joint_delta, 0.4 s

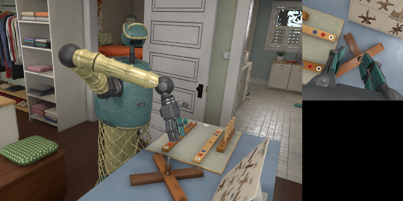R joints 133 39 48 98 -65 -57 19, 809 -187 192, 31 15 -94, 46 -89 1, 52. Torso joints 533. Base. Camera 1556 -834 669, -79 53 -31, 54 84 5

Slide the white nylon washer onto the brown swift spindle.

R519445507566491530615500 B500500500
